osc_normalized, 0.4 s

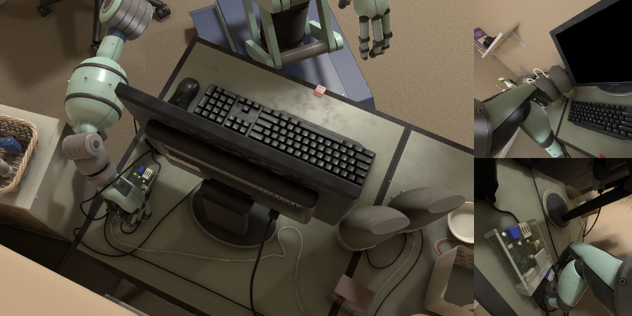R 617 -639 13, 30 -36 -88, 62 78 -10, 9, tips 17 30 107, 18 63 108, 6 44 68, -10 41 60. L 505 -93 330, 0 0 -100, -100 0 0, 96, tips 15 12 123, 21 -106 124, 4 -106 125, -13 -107 122. Camera 1006 -490 1240, -34 10 -94, 33 94 -2

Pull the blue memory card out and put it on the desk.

[0.000, -0.024, 0.034, -0.184, -0.159, -0.122, 0.89, 0.000, 0.000, 0.000, 0.000, 0.000, 0.000, 0.000, 0.000, 0.000, 0.000, 0.000, 0.000, 0.000, 0.000, 0.000, 0.000, 0.000, 0.000, -1.00, 0.000, 0.000, 0.000, 0.000, 0.000, 0.000, 0.000, 0.000, 0.000, 0.000, 0.000, 0.000]
